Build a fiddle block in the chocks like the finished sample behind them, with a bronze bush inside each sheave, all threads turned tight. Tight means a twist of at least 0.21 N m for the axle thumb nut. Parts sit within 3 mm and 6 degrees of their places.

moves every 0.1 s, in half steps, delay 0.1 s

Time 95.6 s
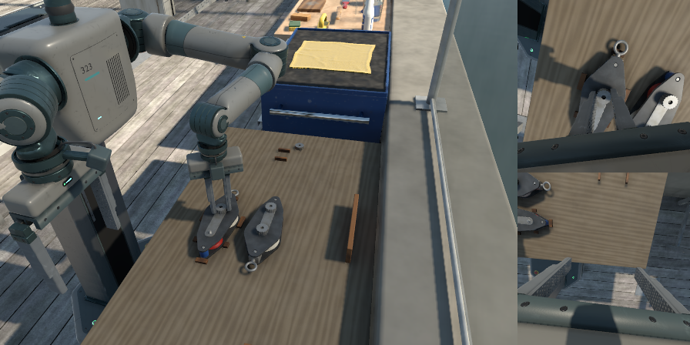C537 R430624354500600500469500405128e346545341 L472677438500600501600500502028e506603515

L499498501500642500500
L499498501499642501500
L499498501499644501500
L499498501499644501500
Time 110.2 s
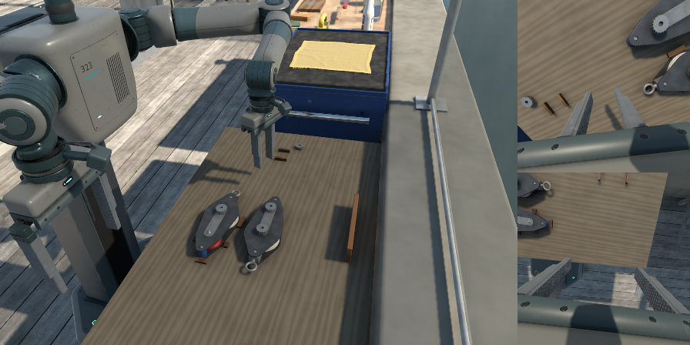C537 R430624354500600500469500405128e346545341 L504669485500600500445500417045e510590572

L576500615500450500500e469496605
L576500615500450500500e466496602
L575500614500450500500
L573504613501450499500
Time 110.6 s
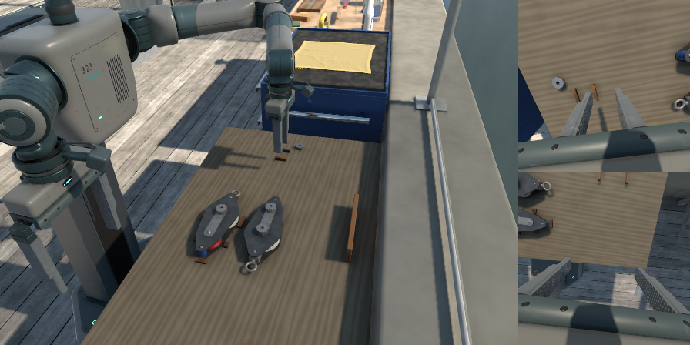C537 R430624354500600500469500405128e346544341 L517669504500600500471500404045e504589589

L570518610501450499500
L559532592501450499500
L538548562500450500500
L520546534500440500500
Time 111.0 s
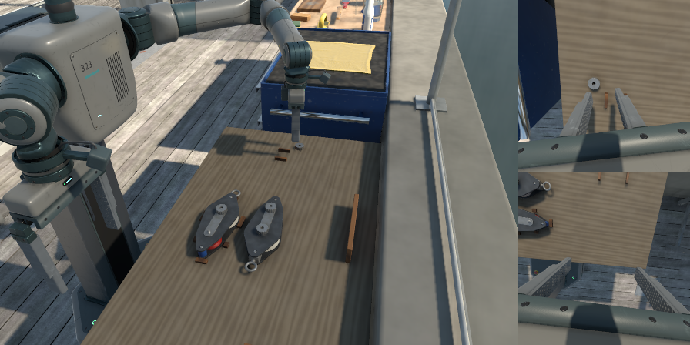C537 R430624354500600500469500405128e346544341 L529673521500600500500500400045e499592600

L506530514501422499500e500514500
L502512504501406499500e501502499
L500502500501398499500
L497498500500414500500
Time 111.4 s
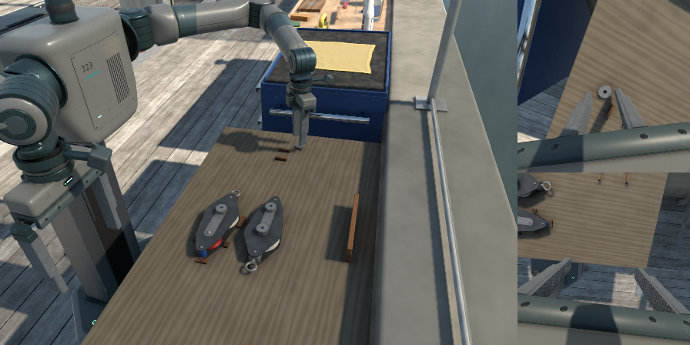C537 R430624354500600500469500405128e346545341 L530678523500600500545500410045e499594601

L499498501500446500500
hold
L499498501
hold
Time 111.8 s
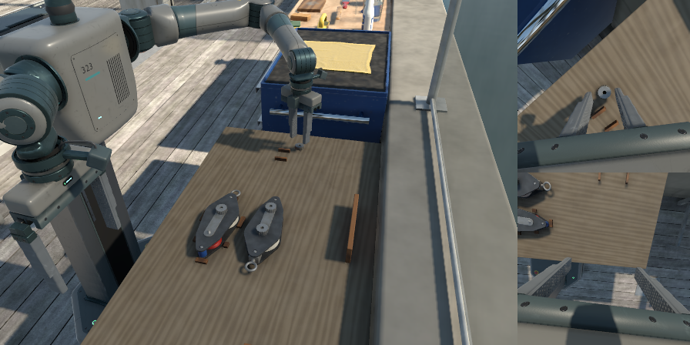C537 R430624354500600500469500405128e346545341 L530678523500600500570500428045e499594601

hold
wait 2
L499518499
L497536497499500499500
L497546497
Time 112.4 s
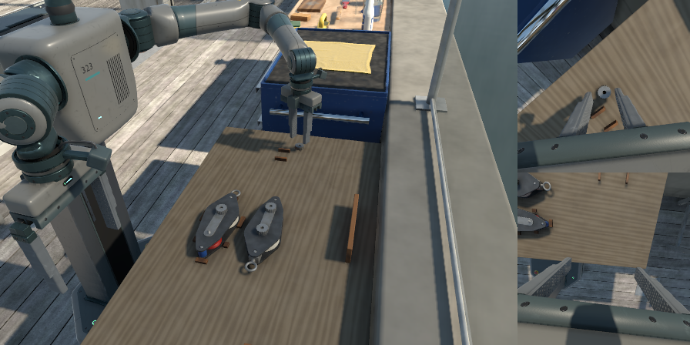C537 R430624354500600500469500405128e346545341 L530679523500600500570500428045e499595600

L497540500
L499524501
hold
hold
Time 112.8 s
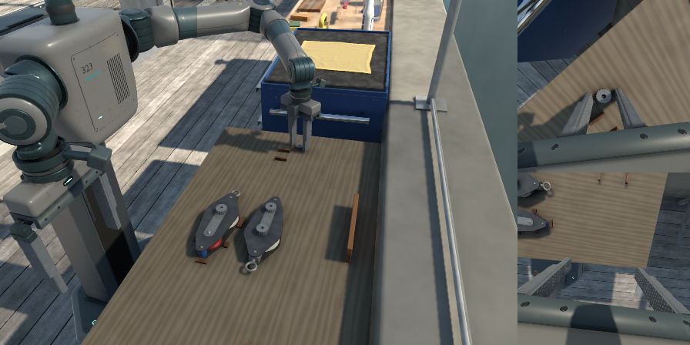C537 R430624354500600500469500405128e346545341 L530686523500600500570500429045e499598600

L499498501500500500460
L499498501500500500460
L499498501500500500460
L499498501500500500490
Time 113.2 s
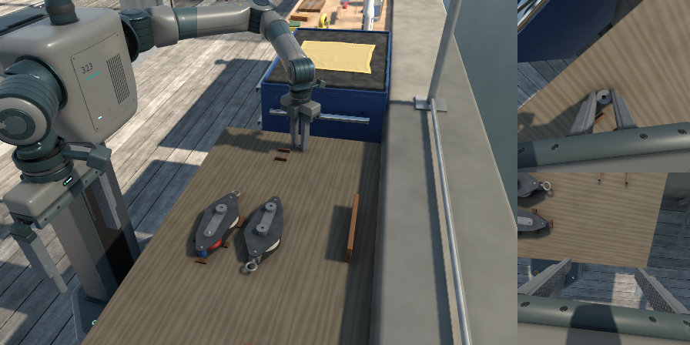C537 R430624354500600500469500405128e346545341 L530686523500600500570500428028e499598600

L499498501500500500490
L499498501500500500490
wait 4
L499474499
L496446496500496500500
L483420474500484500500
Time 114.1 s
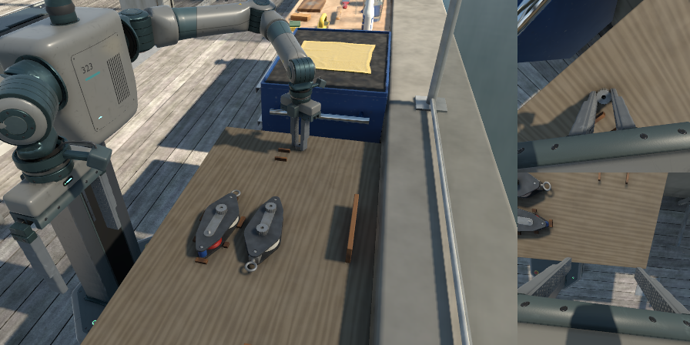C537 R430624354500600500469500405128e346545341 L530683522500600500570500429028e499597600

L465412449500468500500
L448430417500458500500e530468446
L434456397500454500500e536480422
L425480383500452500500e541490402
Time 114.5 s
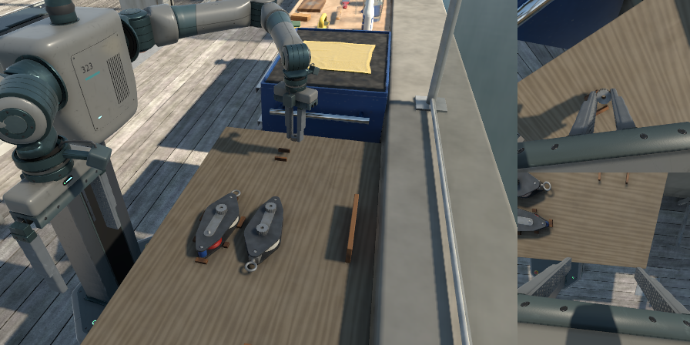C537 R429624354500600500469500405128e346545341 L523671511500600500584500445028e503591593

L424492379499452501500e539498395
L422496378499450501500e537504388
L424498379499450501500e531504382
L421498379500450500500e528506377
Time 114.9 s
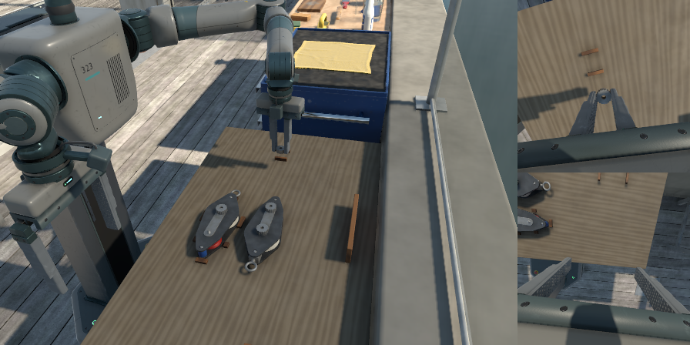C537 R430624354500600500469500405128e346545341 L510670490500600500596500471028e509591574

L424498379499452499500e522504372
L422498378499452499500
L424498379497452500500
L424498379497450500500
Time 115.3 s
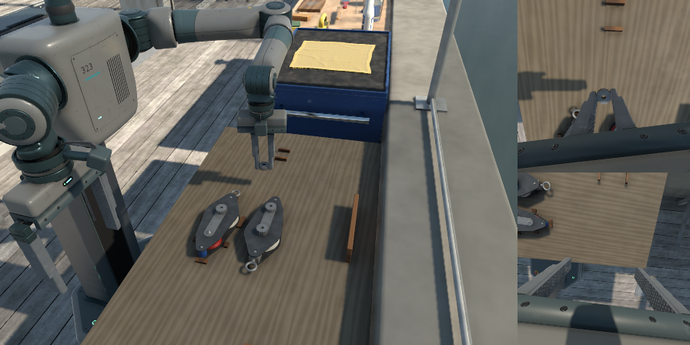C537 R430624354500600500469500405128e346545341 L498670469500600501600500499028e512592552

L422498380499450501500
L422498380499450501500
L421498379499452499500
L424498379499452499500e471504363
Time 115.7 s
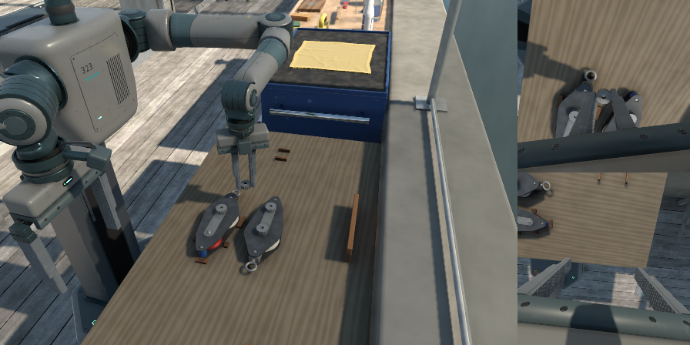C537 R430624354500600500469500405128e346545341 L485670449500600501596500527028e510594529

L424498379499452499500e463504363
L424498379497450500500e456506368
L425500383497450500500e450510373
L436512404497452500500
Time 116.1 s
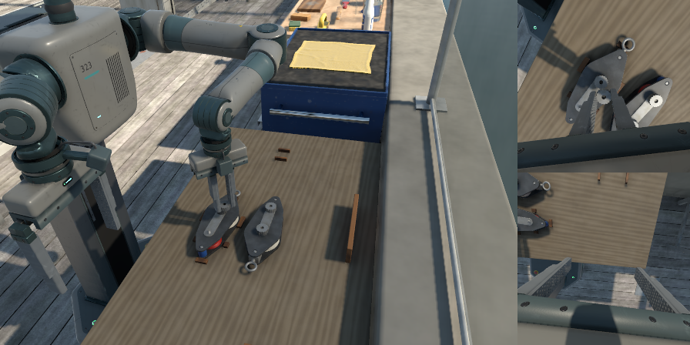C537 R429624354500600500469500405128e346544341 L472670428500600500585500553028e503594507

L453520430499454499500
L474518460499468499500
L488510484
hold
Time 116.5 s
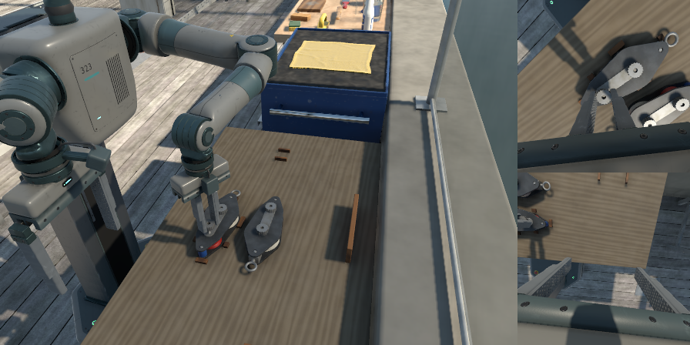C537 R429624354500600500469500405128e346544341 L466673418500600500572500570028e498597497

hold
hold
hold
L499502501
L497508503
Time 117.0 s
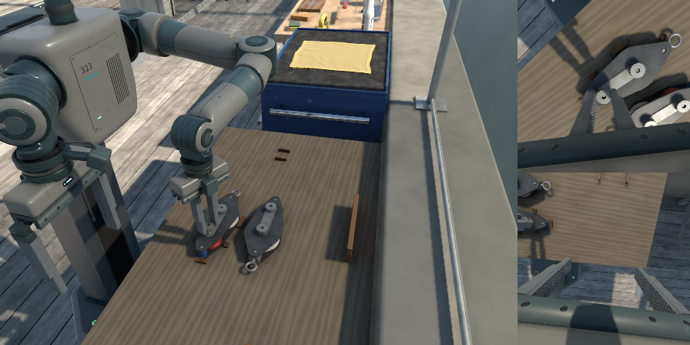C537 R429624354500600500469500405128e346544341 L466673418500600500571500570028e498597497

L497512503
L497512503
L499510501
L499508501499506501500
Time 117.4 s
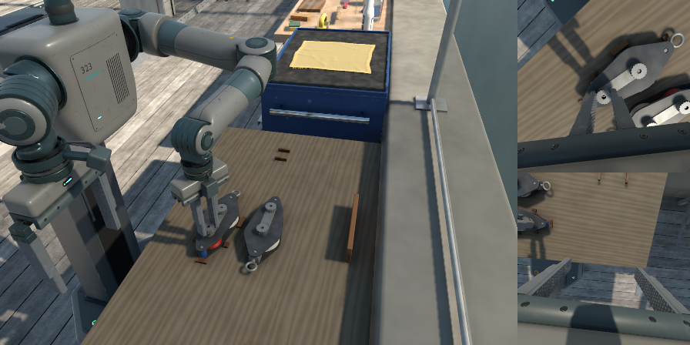C537 R430624354500600500469500405128e346544341 L466676418500600500571500570028e498598497

L499504501499542501500
L499502501500582500500
L499502501500614500500
L499502501500626500500
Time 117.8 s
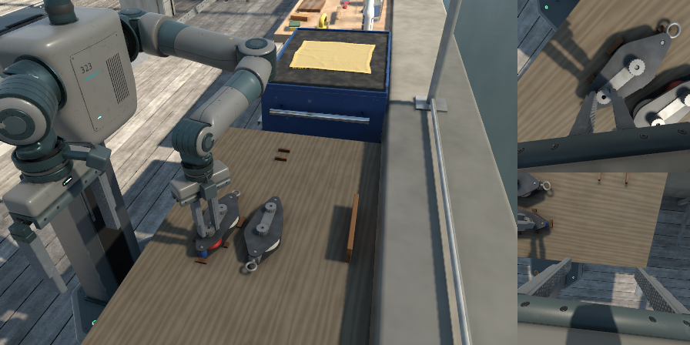C537 R429624354500600500469500405128e346544341 L466676418500600500588500548028e498598496

L499502501500632500500
L499502501500632500500
L499502501500632500500
L499502501500632500500
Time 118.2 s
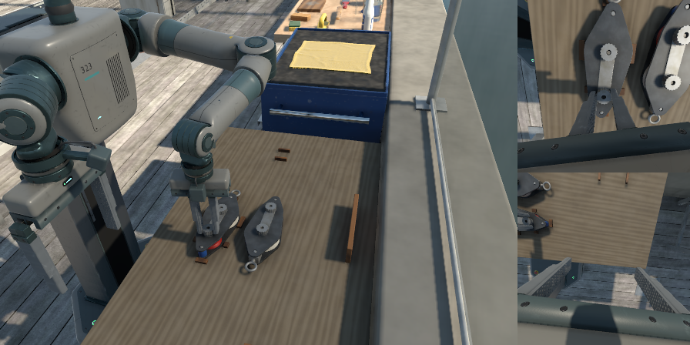C537 R429624354500600500469500405128e346544341 L466676418500600500597500475028e498597496

L499502501500634500500
L499502501500634500500
L499502501500634500500
L499502501500632500500
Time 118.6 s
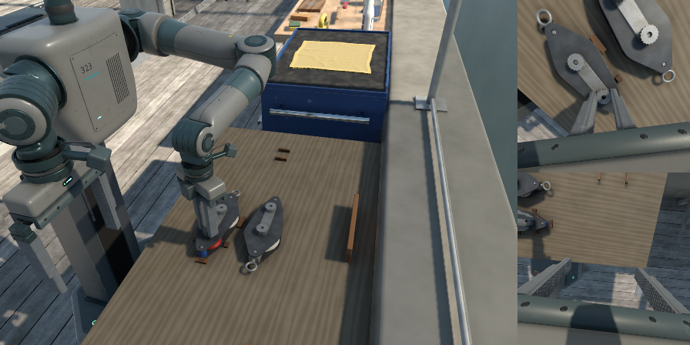C537 R429624354500600500469500405128e346544341 L466676418500600500553500415028e498596496

L499502501500632500500
L499502501500632500500
L499502501500632500500
L499502501500634500500
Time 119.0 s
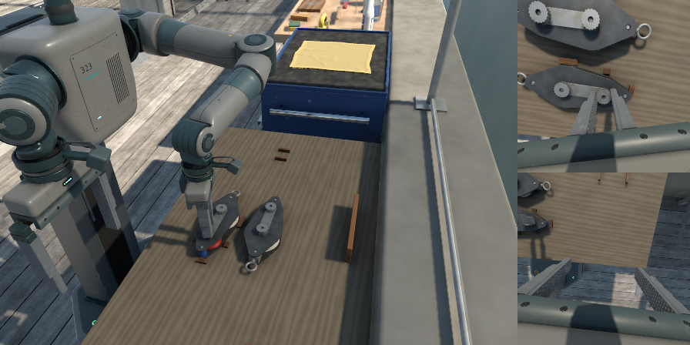C537 R429624354500600500469500405128e346544341 L466676418500600500480500402028e498596496

L499502501500634500500
L499502501500634500500
L499502501500632500500
L499502501500632500500
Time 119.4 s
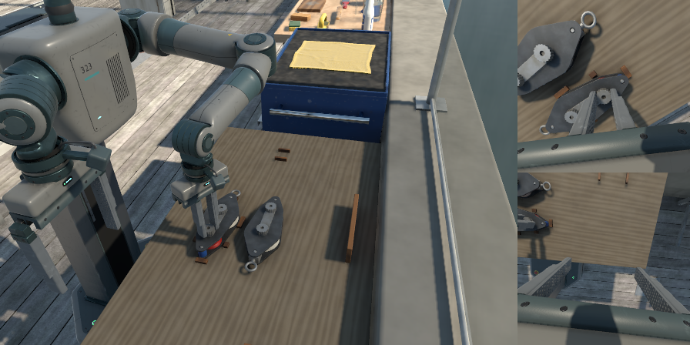C537 R429624354500600500469500405128e346544341 L466676418500600500417500444028e498595496

L499502501500632500500
L499502501500626500500
L499502501499590501500
L499502501499550501500
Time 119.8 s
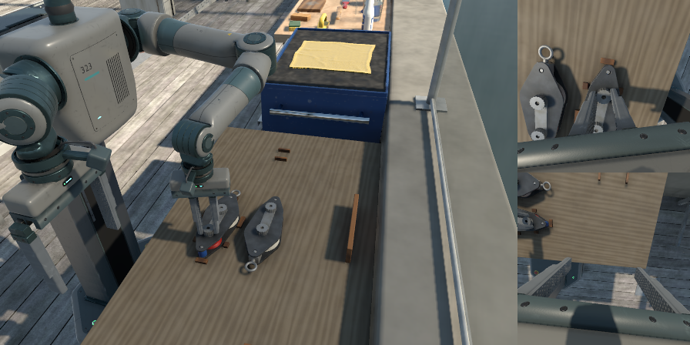C537 R429624354500600500469500405128e346544341 L466676418500600500401500513028e498595496

hold
hold
L499502501500502500500
hold
